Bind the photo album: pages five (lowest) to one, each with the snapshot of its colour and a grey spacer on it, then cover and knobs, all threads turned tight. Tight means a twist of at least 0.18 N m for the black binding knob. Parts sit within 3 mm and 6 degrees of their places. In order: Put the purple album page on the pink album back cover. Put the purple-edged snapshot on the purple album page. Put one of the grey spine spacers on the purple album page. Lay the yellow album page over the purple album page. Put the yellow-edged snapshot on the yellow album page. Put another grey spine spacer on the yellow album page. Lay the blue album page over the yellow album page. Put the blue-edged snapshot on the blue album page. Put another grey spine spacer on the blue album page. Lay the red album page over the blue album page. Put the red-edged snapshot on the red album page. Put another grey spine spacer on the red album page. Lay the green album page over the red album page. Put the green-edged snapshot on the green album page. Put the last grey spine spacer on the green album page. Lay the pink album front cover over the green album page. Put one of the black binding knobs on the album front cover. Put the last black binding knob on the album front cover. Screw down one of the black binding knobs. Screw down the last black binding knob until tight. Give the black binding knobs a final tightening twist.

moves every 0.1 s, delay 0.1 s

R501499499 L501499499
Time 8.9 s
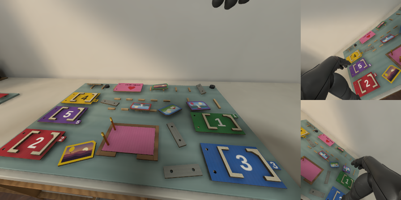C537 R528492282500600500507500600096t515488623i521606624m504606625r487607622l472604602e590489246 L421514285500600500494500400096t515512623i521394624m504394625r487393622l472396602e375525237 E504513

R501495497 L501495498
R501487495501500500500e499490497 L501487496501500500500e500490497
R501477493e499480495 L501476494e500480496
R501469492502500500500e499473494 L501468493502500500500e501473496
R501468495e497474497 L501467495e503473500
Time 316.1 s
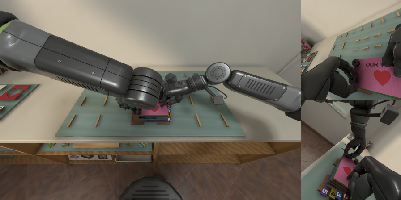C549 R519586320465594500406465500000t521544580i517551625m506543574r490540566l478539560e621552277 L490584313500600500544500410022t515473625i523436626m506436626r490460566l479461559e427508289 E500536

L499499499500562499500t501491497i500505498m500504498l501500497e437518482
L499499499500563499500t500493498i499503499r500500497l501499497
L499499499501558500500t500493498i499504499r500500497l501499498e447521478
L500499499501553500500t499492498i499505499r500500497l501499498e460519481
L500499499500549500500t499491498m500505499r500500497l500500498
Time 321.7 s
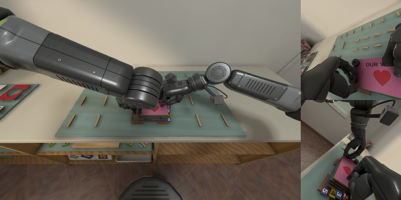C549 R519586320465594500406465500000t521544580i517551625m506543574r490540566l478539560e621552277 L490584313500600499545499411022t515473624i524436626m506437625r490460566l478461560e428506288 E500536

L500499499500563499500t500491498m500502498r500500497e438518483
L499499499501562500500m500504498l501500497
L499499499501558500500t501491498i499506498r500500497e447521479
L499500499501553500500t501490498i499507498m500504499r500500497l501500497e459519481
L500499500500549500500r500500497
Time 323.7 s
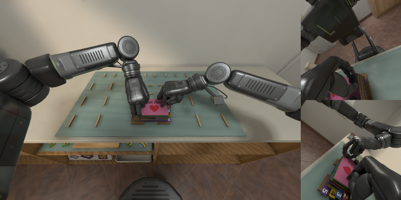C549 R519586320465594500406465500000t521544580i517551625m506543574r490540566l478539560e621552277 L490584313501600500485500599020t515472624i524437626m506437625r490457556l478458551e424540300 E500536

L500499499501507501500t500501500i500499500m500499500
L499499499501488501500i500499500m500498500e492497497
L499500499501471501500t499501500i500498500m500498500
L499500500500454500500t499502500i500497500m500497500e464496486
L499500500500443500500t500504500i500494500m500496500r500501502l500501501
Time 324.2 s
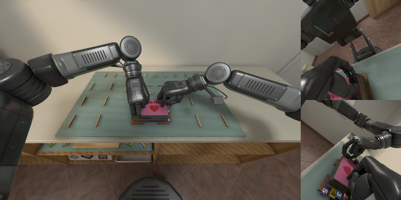C549 R519586320465594500406465500000t521544580i517551625m506543574r490540566l478539560e621552277 L490585313500600500462500592025t515474624i525434626m506434625r490457556l478458551e419539298 E500536

L498499500500437500500i499495499r500502504l500501503e449493473
L498498499500437500500t500502500i499498499r500501503l501502506
L499498499501437499500t500499500r500501506e457482467
L500499499501439499500t500499500m500499500l500500502
L500499499501445499500r500501504l500500502
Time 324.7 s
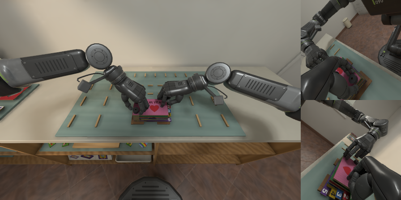C549 R519586320465594500406465500000t521544580i517551625m506543574r490540566l478539560e621552277 L490584313499600500401499514031t515476624i524430625m506431625r490459563l478460556e398532284 E500536

L500498499500453499500l501501502e488468477
L500498499500457499500r500500502l501501503
L500499499500459500500e507459485
L500499499500460500500
L500499499500461500500e513475497
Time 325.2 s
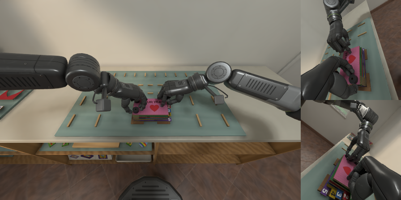C549 R519586320465594500406465500000t521544580i517551625m506543574r490540566l478539560e621552277 L490584313499600500413500450031t515476624i524430625m506430625r490460566l479461559e396519276 E500536

L500499499500458500500e511498509
L500499499500453500500e514513521
L500499500500447500500
L500498500500442500500
L500499501501438500500
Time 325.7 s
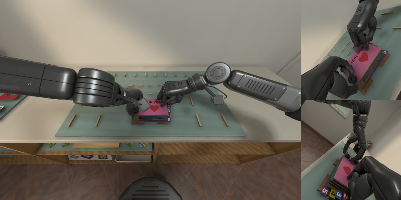C549 R519586320465594500406465500000t521544580i517551625m506543574r490540566l478539560e621552277 L490584313500600499480499402030t515476624i524430625m507432624r490460566l479461559e408514284 E500536

L499500501500436500500e562482521
Ri500502500 L500500500500438500500m500499501e563480514
L500498499500447501500
L500498498500461501500
L499499498499478501500
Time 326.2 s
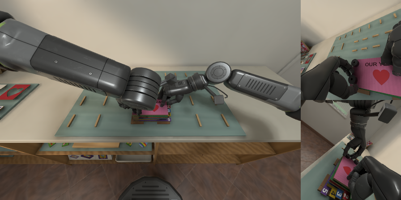C549 R519586320465594500406465500000t521544580i517551625m506543574r490540566l478539560e621552277 L490584313500600500560500420031t515476624i524430625m506430626r490460566l479461559e430507289 E500536

hold
Ri500501500
hold
Lt500499500m500502500
Lt500495500i500504500m500506500
Lt500495500
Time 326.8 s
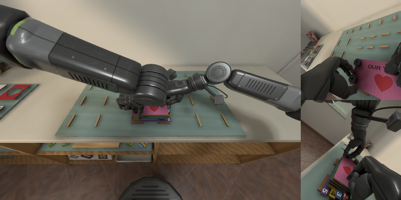C549 R519586320465594500406465500000t521544580i517551625m506543574r490540566l478539560e621552277 L490584313500600499570500429028t515475624i524431625m506432626r490460566l479461559e435507290 E500536

L499499500t500495500i500504500m500506500
L499499500500501499500t500495500i500504500m500501499
Ri499501500 L499500500500510499500t500501500i500504500e493498497
L499500499500522500500i500504500
L499499499501539500500t500495499i500501500m500503500
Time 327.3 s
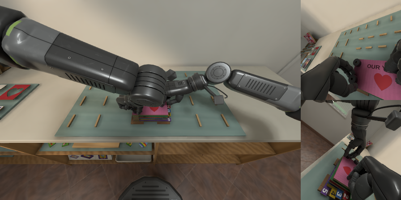C549 R519586320465594500406465500000t521544580i517551625m506543574r490540566l478539560e621552277 L490584313500600499564499423022t515473625i524436625m506435625r490460566l479461559e434507290 E500536

L499499499500552499500t500489497i500501499m500505499r500500498l500499498e450511489
L499499499500560499500t500488497i499502499r500500497l500500497
L499499500500563500500i499503499l501500497e438523481
L499499500501561500500i499504499m500505498r500500497l501500497e444522478
L499499500501555499500t500488497i500505499m500506498r500500497e455519478
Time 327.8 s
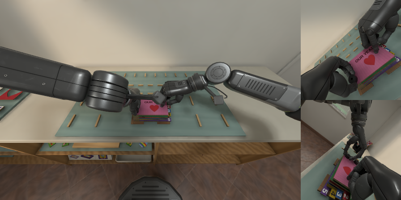C549 R519586320465594500406465500000t521544580i517550625m506543574r490540566l478539560e621552277 L490584313499600499471499404020t516471624i523436625m506436625r491460562l479461556e407514282 E500536

L500499500500550499500t499487497l500500498
L500499500500545499500r499500497l500500498
L500499500500543499500l500500498
L500499500500541499500r500499497l500499498e492516500
L500499500500541500500
